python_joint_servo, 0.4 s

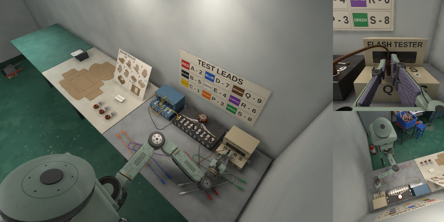R joints -13 98 109 105 -2 -91 69, 860 -290 85, 100 1 1, 1 -100 0, 10. Torso joints 600. Base. Camera 262 -396 1122, 44 46 -77, 69 -73 -4
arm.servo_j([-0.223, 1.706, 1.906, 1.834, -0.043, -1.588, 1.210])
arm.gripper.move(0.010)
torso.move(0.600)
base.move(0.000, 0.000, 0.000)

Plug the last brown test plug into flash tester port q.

arm.servo_j([-0.234, 1.715, 1.894, 1.846, -0.063, -1.575, 1.221])
arm.gripper.move(0.021)
